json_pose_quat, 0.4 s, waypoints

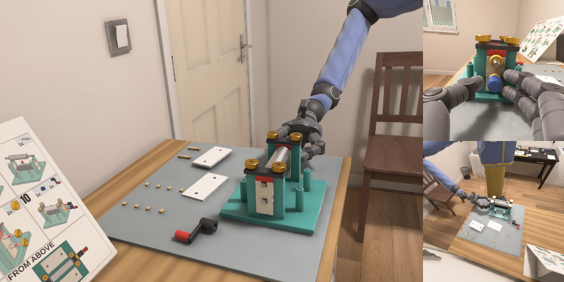R 645 -144 66, 39 92 -8, 92 -39 0, 30, tips 0 -27 177, 15 26 178, -15 26 178. Camera 778 612 429, 7 -92 -38, -100 -4 -8
{"arm": {"position": [0.645, -0.144, 0.066], "rotation": [0.373, -0.611, -0.405, -0.568], "gripper": 0.030, "thumb": [0.000, -0.027, 0.177], "index": [0.015, 0.026, 0.178], "middle": [-0.015, 0.026, 0.178]}}

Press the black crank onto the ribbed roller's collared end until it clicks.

{"arm": {"position": [0.629, -0.203, 0.087], "rotation": [0.308, -0.623, -0.474, -0.541], "gripper": 0.084, "thumb": [0.000, -0.053, 0.177], "index": [0.015, 0.052, 0.178], "middle": [-0.015, 0.053, 0.178]}}
